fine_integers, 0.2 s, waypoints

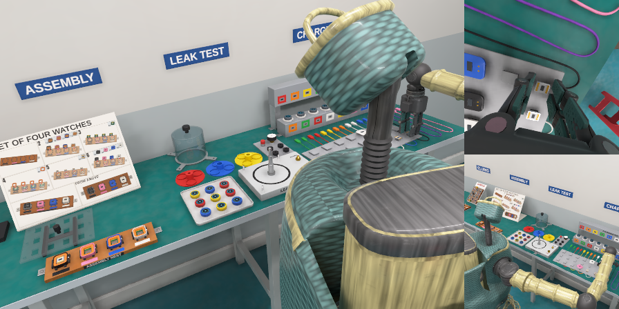R 717 -552 814, -1 -1 -100, -94 -33 1, 34. Base. Camera -403 282 1459, 87 -7 -49, -14 -98 -11
71703,-55214,81351,25553,-18138,-17,3379,0,0,0

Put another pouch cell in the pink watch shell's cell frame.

71662,-55246,81283,25619,-18032,58,2276,0,0,1
